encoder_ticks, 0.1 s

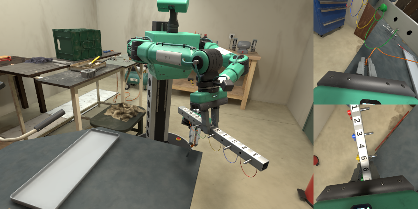R joints 97 12 -96 30 97 -78 8, 878 -207 193, 25 9 -96, 17 -98 -4, 25. L joints 87 -1 -108 66 30 -33 98, 781 -198 77, 73 -48 -49, -38 -88 30, 9. Torso joints 574. Camera 1322 -560 501, -86 32 -40, 33 94 5
3154,2190,959,2393,3155,1157,2143,25,3034,2031,817,2798,2390,1674,3164,9,574

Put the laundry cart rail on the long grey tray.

3147,2231,977,2438,3168,1163,2149,0,3006,2054,876,2851,2321,1622,3243,0,574
